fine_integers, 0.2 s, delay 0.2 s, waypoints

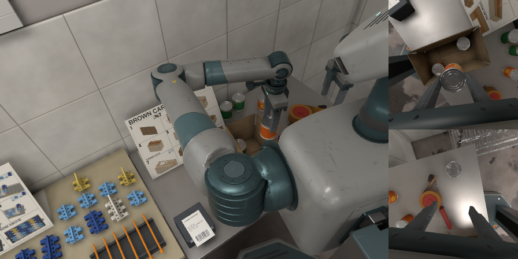R 514 -373 222, 0 0 -100, -99 14 0, 88. L 451 -60 279, 0 0 -100, 99 -14 0, 64. Base. Camera -156 338 1077, 64 -11 -76, -29 -95 -10
51378,-37330,22194,-20558,23740,79,8809,45113,-6030,27896,23736,20580,-50,6405,0,0,0

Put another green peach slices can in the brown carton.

50919,-47831,16113,-20583,23711,-6,8809,45105,-6049,27961,23690,20577,36,5439,-34,-25,-4
